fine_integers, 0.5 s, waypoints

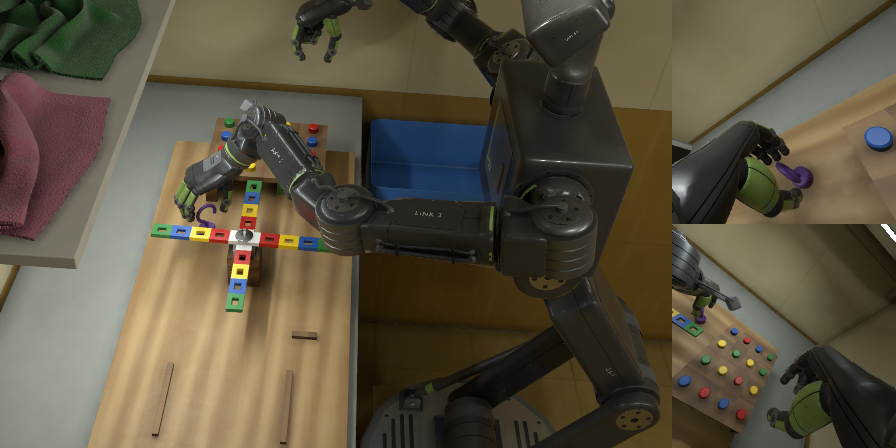R 420 -354 278, 0 0 -100, 100 0 0, 21, tips 15 21 125, 15 72 125, 6 43 74, -10 40 66, -21 39 59. L 606 -102 83, 1 1 -100, -98 -18 -1, 46, tips 15 -16 125, 21 -77 126, 4 -77 125, -12 -78 122, -27 -80 109. Base. Camera 388 1103 1161, -2 -74 -67, -100 -3 6
42014,-35412,27838,-22199,-22199,13,2108,1501,2139,12452,1544,7158,12497,623,4335,7395,-982,4018,6613,-2074,3917,5949,60616,-10213,8252,-24059,20008,8,4595,1471,-1632,12467,2095,-7715,12556,368,-7739,12543,-1236,-7831,12203,-2730,-8007,10913,0,0,0

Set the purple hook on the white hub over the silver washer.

42008,-35380,27851,-22198,-22201,11,2107,1512,2116,12390,1536,7179,12499,594,4348,7468,-1014,4029,6658,-2042,3917,5960,60693,-10190,3462,-24053,20001,-13,4559,1463,-1678,12465,2088,-7704,12556,365,-7728,12544,-1239,-7811,12201,-2724,-7996,10914,2,-1,2
